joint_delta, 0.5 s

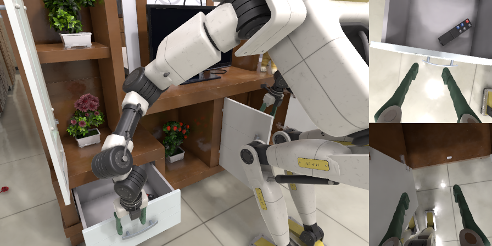R joints 30 24 -37 134 -5 -97 48, 390 -180 470, 26 0 -97, 0 -100 0, 124. L joints 94 31 143 85 71 -44 -42, 255 639 316, 29 -1 -96, -2 -100 0, 68. Torso joints 150. Camera -322 783 980, 76 -48 -43, -53 -85 0

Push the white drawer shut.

R501500500500500499500500 L496394403451430457720500
